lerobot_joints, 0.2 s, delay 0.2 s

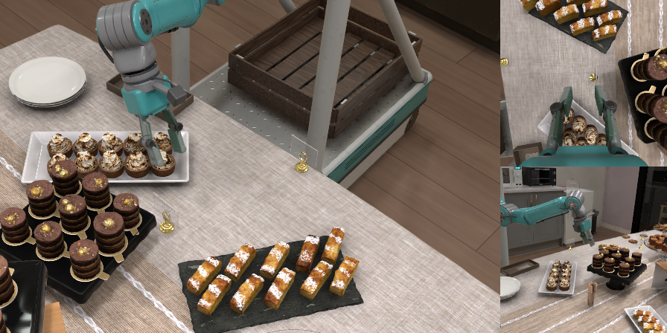R joints -21 48 65 23 -100 -57, 994 361 904, 5 42 -91, 100 -9 1, 39. Camera 1683 1045 1828, -57 -42 -70, -63 78 5
{"j1.pos": -20.8, "j2.pos": 47.9, "j3.pos": 64.8, "j4.pos": 22.6, "j5.pos": -100.2, "j6.pos": -57.2, "grip.pos": 40}

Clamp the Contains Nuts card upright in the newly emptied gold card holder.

{"j1.pos": -21.1, "j2.pos": 47.5, "j3.pos": 66.6, "j4.pos": 22.7, "j5.pos": -101.6, "j6.pos": -56.7, "grip.pos": 62}
